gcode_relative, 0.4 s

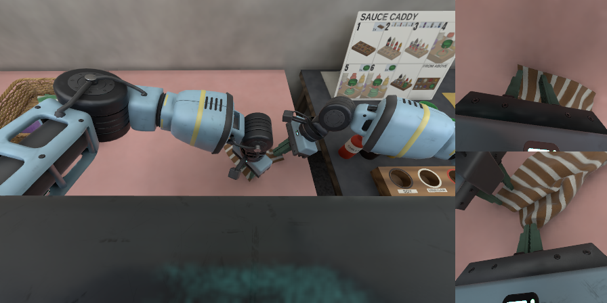R 445 -165 841, -1 48 -88, 100 3 0, 2. L 390 -66 814, 0 0 -100, 76 65 0, 34. Base. Head 0 60. Camera 150 0 1354, 50 0 -87, 0 -100 0

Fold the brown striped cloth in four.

T1 G91 G1 X0.0 Y0.0 Z0.0 A0.0 B0.0 C0.0 S2.7
T2 G91 G1 X0.0 Y-0.3 Z0.9 A-0.2 B0.1 C-0.1 S26.5
